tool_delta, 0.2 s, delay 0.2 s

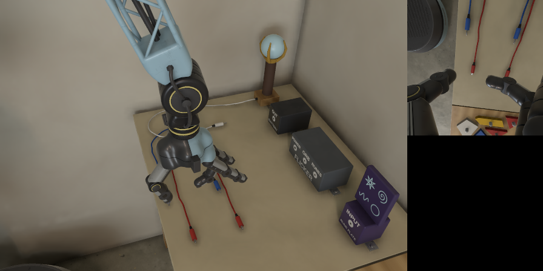R -44 624 518, -1 100 1, 92 1 40, 52, tips 0 -47 173, 30 124 158, 0 28 160, -30 124 158. Base. Camera 757, -1 67 74, 100 1 0

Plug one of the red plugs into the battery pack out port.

R449513544499499513478t500516485i500501499m500493500r500501499
